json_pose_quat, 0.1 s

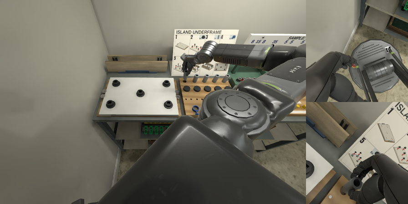R 294 -621 935, 1 0 -100, 81 -59 0, 21, tips 15 26 125, 25 61 126, 6 62 125, -10 40 63, -21 39 57. L 100 145 789, -61 -35 -71, -75 -2 66, 96, tips 15 12 123, 21 -106 124, 4 -106 125, -13 -107 122, -28 -104 102. Base. Head -46 54. Camera 44 -55 1417, 40 -42 -81, -72 -69 1
{"right": {"position": [0.294, -0.621, 0.935], "rotation": [0.001, -0.891, -0.454, -0.004], "gripper": 0.021, "thumb": [0.015, 0.026, 0.125], "index": [0.025, 0.061, 0.126], "middle": [0.006, 0.062, 0.125], "ring": [-0.010, 0.040, 0.063], "little": [-0.021, 0.039, 0.057]}, "left": {"position": [0.100, 0.145, 0.789], "rotation": [0.359, 0.704, -0.600, -0.126], "gripper": 0.096, "thumb": [0.015, 0.012, 0.123], "index": [0.021, -0.106, 0.124], "middle": [0.004, -0.106, 0.125], "ring": [-0.013, -0.107, 0.122], "little": [-0.028, -0.104, 0.102]}, "base": [0.000, 0.000, 0.000], "head": [-0.803, 0.942]}

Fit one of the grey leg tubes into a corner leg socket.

{"right": {"position": [0.328, -0.587, 0.943], "gripper": 0.006, "thumb": [0.016, 0.035, 0.123], "index": [0.024, 0.056, 0.124], "middle": [0.006, 0.060, 0.125], "ring": [-0.010, 0.040, 0.061], "little": [-0.020, 0.040, 0.055]}, "head": [-0.801, 0.939]}
